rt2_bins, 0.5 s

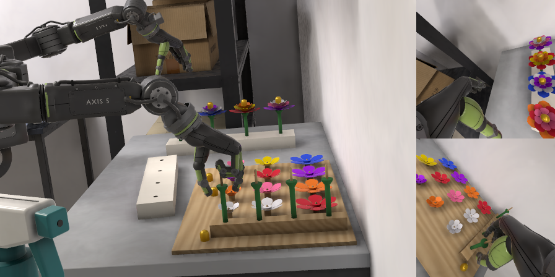R 269 -677 106, -1 -1 -100, 92 -40 0, 24, tips 15 19 124, 16 72 125, 6 43 74, -10 40 66, -21 39 60. L 647 36 234, 0 0 -100, -100 0 0, 96, tips 15 12 123, 21 -106 124, 4 -106 125, -13 -107 122, -28 -104 102. Base. Camera -398 -1589 482, 56 79 -24, 80 -59 -10

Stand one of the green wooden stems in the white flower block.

0 128 128 122 128 128 128 200 128 128 129 127 133 129 128 128 128 128 128 129 128 128 129 128 128 128 128 128 128 0 128 128 128 128 128 128 128 128 128 128 128 128 128 128 128 128 128 128
